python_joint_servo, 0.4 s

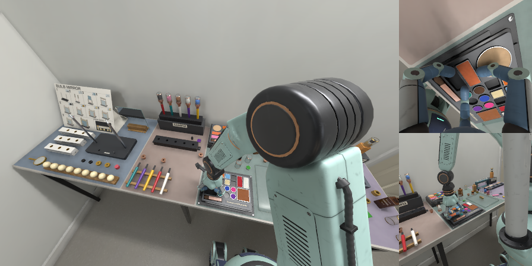R joints -33 30 127 -13 17 105, 299 210 19, -1 0 -100, 50 -86 0, 42, tips 0 -29 133, 26 15 133, -24 12 132. Torso joints 284. Base. Camera 49 224 713, 65 12 -75, 18 -98 0
arm.servo_j([-0.574, 0.522, 2.223, -0.231, 0.302, 1.834])
arm.gripper.move(0.042)
arm.move_thumb(0.000, -0.029, 0.133)
arm.move_index(0.026, 0.015, 0.133)
arm.move_middle(-0.024, 0.012, 0.132)
torso.move(0.284)
base.move(0.000, 0.000, 0.000)

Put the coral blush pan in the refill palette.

arm.servo_j([-0.574, 0.518, 2.223, -0.227, 0.307, 1.830])
arm.gripper.move(0.050)
arm.move_thumb(0.000, -0.031, 0.133)
arm.move_index(0.032, 0.018, 0.135)
arm.move_middle(-0.027, 0.015, 0.132)
